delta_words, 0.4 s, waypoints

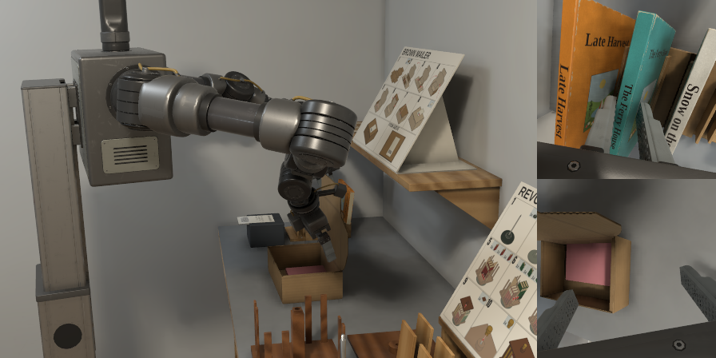R 104 516 1517, 27 83 49, 38 38 -84, 110. L 188 575 2163, 32 95 4, -94 33 -11, 23. Base. Camera 711, -1 23 97, 100 3 0

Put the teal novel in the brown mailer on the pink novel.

R right 1 tipaway 0 L right 5 up 20 tipright 1 close 15 B500500499
